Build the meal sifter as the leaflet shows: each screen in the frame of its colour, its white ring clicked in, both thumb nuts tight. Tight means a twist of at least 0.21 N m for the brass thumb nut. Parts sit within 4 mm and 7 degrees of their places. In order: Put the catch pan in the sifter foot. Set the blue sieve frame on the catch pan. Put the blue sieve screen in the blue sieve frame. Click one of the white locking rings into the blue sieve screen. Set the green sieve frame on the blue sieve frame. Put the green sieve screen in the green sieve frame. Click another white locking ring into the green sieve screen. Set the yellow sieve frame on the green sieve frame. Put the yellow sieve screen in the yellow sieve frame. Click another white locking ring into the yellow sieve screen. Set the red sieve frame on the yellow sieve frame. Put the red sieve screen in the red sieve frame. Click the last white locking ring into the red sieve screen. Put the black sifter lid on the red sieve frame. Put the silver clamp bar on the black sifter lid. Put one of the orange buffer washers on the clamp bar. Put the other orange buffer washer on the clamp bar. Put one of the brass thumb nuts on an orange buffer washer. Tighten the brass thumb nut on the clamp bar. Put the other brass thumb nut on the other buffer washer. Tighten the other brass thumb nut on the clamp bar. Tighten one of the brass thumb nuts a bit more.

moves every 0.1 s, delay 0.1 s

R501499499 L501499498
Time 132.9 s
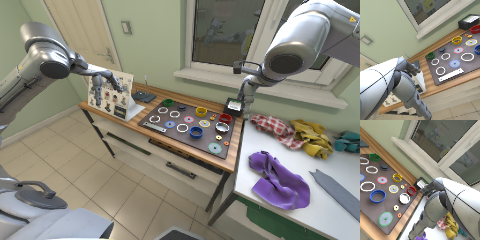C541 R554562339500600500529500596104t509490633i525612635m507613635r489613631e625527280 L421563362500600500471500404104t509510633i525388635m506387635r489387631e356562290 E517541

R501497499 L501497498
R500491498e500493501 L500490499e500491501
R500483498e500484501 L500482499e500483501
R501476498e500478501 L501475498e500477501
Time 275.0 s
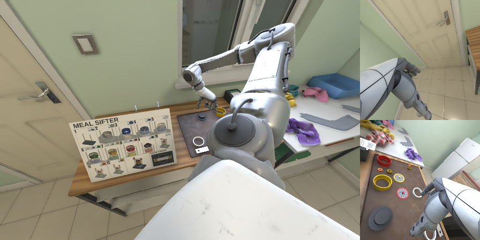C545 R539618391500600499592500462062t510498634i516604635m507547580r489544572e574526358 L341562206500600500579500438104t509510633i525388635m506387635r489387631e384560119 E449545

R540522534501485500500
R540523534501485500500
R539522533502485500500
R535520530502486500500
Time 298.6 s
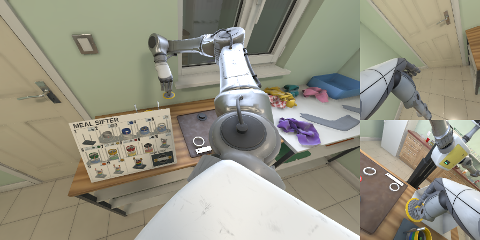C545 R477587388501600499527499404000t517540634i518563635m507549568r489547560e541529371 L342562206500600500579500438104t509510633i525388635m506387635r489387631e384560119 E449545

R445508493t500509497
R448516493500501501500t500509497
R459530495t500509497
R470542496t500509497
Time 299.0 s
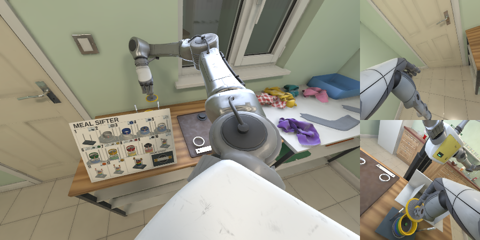C545 R454592385501600499526499403000t517539634i518563635m507549568r489547560e521534373 L342562205500600500579500438104t509510633i525388635m506387635r489387631e384560119 E449545

R484546498t500509497
R495542499t500509497
R502534500501500501500t500509497
R503524500t500509497
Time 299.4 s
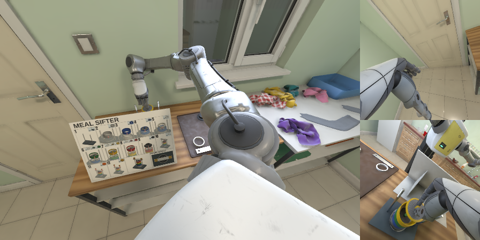C545 R448610384501600499526499403000t517539634i518563635m507549568r489547560e511544373 L342562205500600500579500438104t509510633i525388635m506387635r489387631e384561119 E449545

R502514499t500509497
R501506499t500509497
Rt500509497
R501500500t500509497
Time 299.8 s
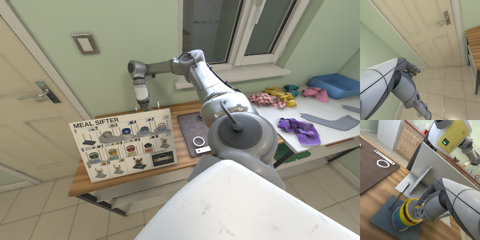C545 R448616384500600500525500403000t517539634i518563635m507549568r489547560e511548373 L342562205500600500579500438104t509510633i525388635m506387635r489387631e384561119 E449545

Rt500509497
Rt500509497
Rt500509497
Rt500509498
Rt500509498
R502499500t500509497
Rt500510497
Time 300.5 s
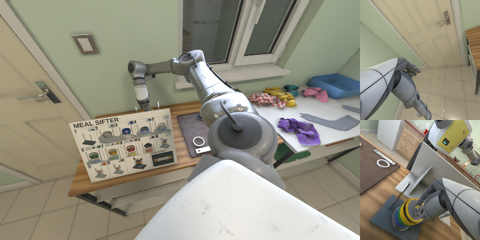C545 R448616385500600500525500403000t517539634i518563635m507549568r489547560e511548373 L342562205500600500579500438104t509510633i525388635m506387635r489387631e384561119 E449545

Rt500510497
Rt500509497i501491497
Rt500509497
Rt500509497
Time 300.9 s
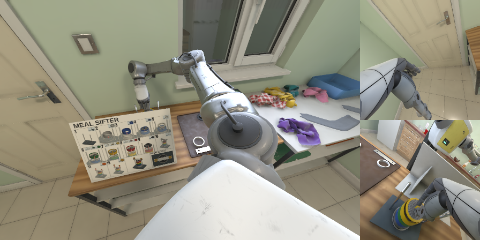C545 R448616385500600500525500403000t517540634i518563635m507549568r489547560e511548373 L342562205500600500579500438104t509510633i525388635m506387635r489387631e384561119 E449545

Rt500509497
Rt500509497
Rt500509497
Rt500509497
R501500499t500509497
R502503498t500509497
R502504498t500509497
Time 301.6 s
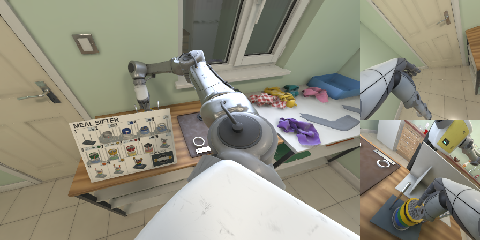C545 R448616385500600500525500403000t517539634i517563635m507549568r489547560e511548373 L342562205500600500579500438104t509510633i525388635m506387635r489387631e384561119 E449545

R502504499t500509497
R501504500t500509497
R501506500t500509497
R501508499t500509497
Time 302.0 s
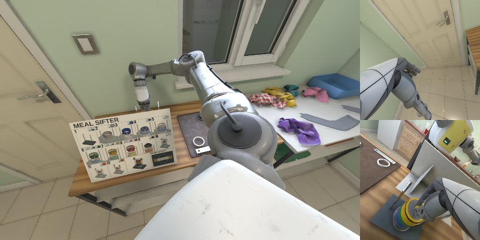C545 R448618384500600500525500403000t517539634i517563635m507549568r489547560e511549373 L342562205500600500579500438104t509510633i525388635m506387635r489387631e384561119 E449545

R501511499t500509498
R501511500t500509498
R501509500t500509497
R501506499t500510497
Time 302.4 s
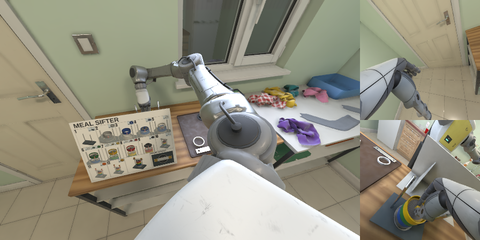C545 R448623385500600500525500403000t517539634i517563635m507549568r489547560e511551373 L342562205500600500579500438104t509510633i525388635m506387635r489387631e384561119 E449545

Rt500509497
Rt499509497
Rt499509497
Rt499509497
Rt500505498i501495498
Rt500501500i500499500
Rt500499500i500501500
hold
